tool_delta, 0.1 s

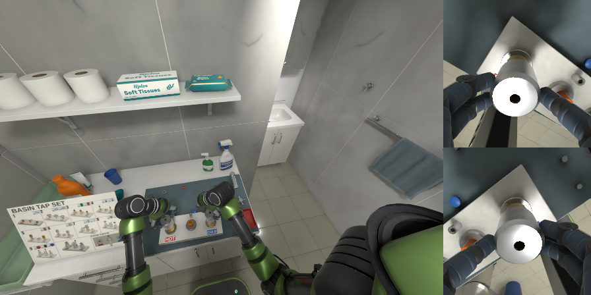R -58 728 303, 3 100 -1, 93 -3 -36, 43, tips 0 -30 145, 12 30 147, -12 31 146. L -263 728 271, -2 100 -1, 78 2 63, 44, tips 0 30 145, 12 -30 147, -12 -31 146. Base. Camera 1792, 0 69 73, 100 0 0

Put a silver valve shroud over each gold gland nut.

R500500508500500500485t500515496i500486497m500486497 L500500508500500500485t500484496i500514497m500515496 B500500500
